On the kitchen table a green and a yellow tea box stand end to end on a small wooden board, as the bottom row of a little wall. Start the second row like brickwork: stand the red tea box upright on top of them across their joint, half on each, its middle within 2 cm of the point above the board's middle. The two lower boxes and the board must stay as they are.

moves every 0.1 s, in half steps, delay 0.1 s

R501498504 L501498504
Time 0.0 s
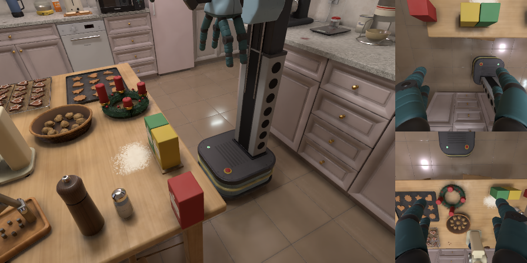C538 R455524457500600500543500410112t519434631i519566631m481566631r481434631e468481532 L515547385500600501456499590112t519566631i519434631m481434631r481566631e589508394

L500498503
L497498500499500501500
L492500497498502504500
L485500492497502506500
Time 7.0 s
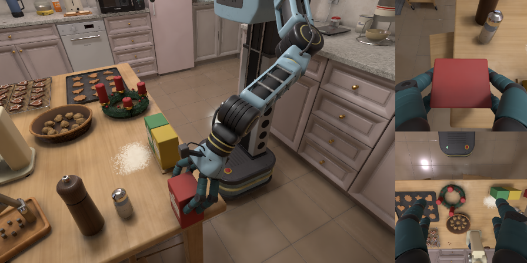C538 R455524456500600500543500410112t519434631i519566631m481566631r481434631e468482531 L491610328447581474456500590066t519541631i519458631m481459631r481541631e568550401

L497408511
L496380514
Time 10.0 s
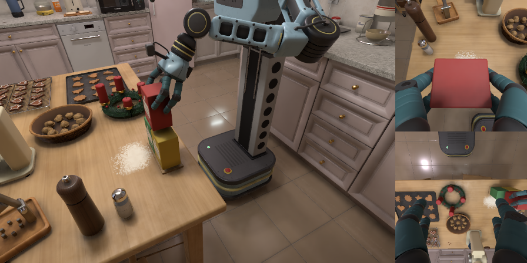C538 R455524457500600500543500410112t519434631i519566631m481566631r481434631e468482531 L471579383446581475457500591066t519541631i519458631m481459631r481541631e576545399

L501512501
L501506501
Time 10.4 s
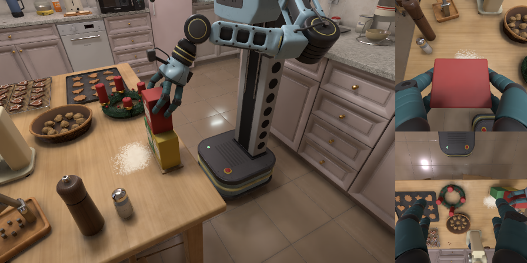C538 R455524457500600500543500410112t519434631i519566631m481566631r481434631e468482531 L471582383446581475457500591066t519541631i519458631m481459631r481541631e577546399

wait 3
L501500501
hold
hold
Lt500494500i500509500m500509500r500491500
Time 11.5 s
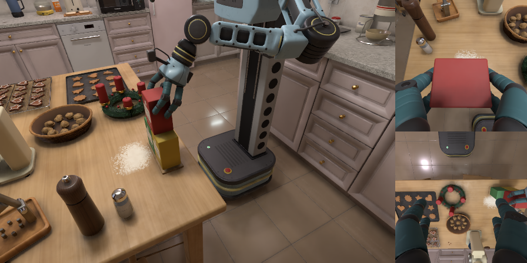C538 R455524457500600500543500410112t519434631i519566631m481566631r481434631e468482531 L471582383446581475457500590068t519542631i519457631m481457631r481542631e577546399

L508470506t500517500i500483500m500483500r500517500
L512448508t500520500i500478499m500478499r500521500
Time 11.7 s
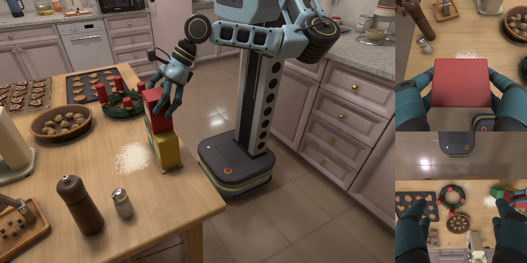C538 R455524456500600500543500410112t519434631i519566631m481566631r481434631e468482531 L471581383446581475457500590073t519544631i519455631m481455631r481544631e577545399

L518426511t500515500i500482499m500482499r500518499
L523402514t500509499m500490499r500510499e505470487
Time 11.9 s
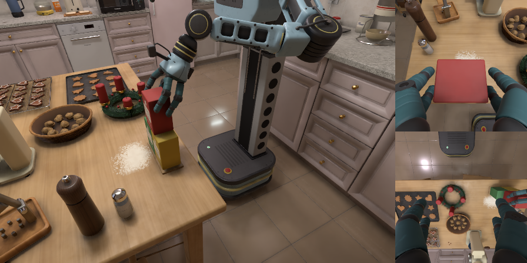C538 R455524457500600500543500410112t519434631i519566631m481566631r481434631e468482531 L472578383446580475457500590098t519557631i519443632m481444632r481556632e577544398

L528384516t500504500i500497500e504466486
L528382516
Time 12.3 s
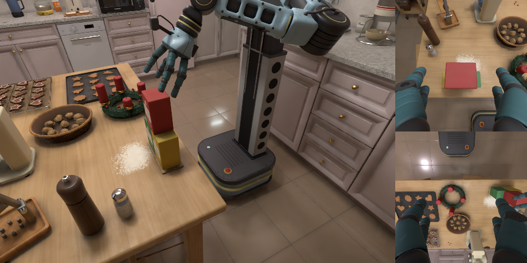C538 R455524457500600500543500410112t519434631i519566631m481566631r481434631e468482531 L476562385446580475457500590112t519566631i519434631m481434631r481566631e579539396

L517438509
L510464508
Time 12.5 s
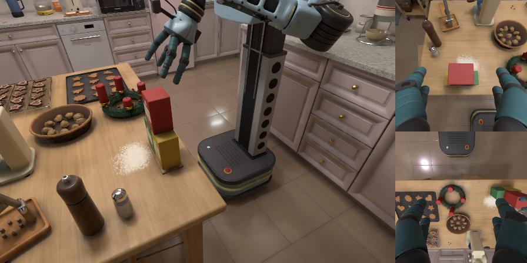C538 R455524457500600500543500410112t519434631i519566631m481566631r481434631e468482531 L477554386446580475457500590112t519566631i519434631m481433631r481566631e579536395

hold
hold
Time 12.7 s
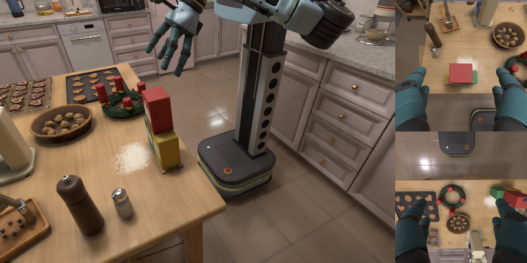C538 R455524457500600500543500410112t519434631i519566631m481566631r481434631e468482531 L478550386446580475457500591112t519566631i519434631m481433631r481566631e579535395

hold
hold
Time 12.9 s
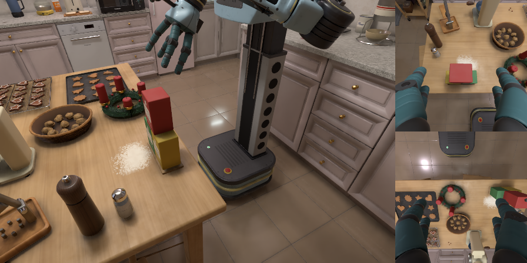C538 R455524457500600500543500410112t519434631i519566631m481566631r481434631e468482531 L478550386446581475458500591112t519566631i519434631m481433631r481566631e578535395

hold
hold
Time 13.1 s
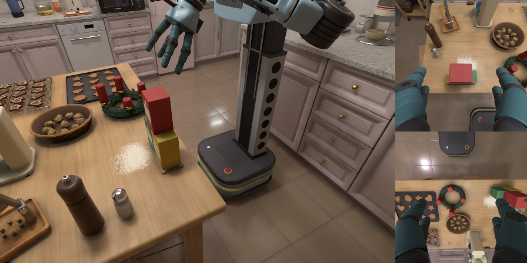C538 R455524457500600500543500410112t519434631i519566631m481566631r481434631e468482531 L478550386446581475458500591112t519566631i519434631m481433631r481566631e578535395

hold
hold
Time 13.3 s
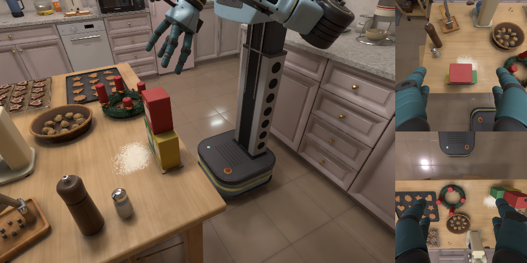C538 R455524457500600500543500410112t519434631i519566631m481566631r481434631e468482531 L478550386446581475458500591112t519566631i519434631m481433631r481566631e578535395

hold
hold
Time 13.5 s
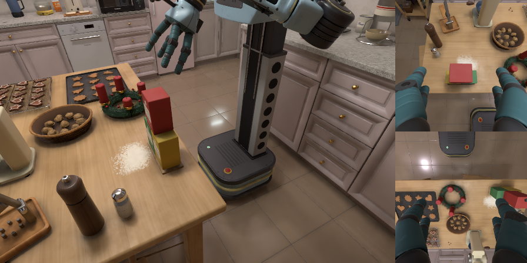C538 R455524457500600500543500410112t519434631i519566631m481566631r481434631e468482531 L478550386446581475458500591112t519566631i519434631m481433631r481566631e578535395

done
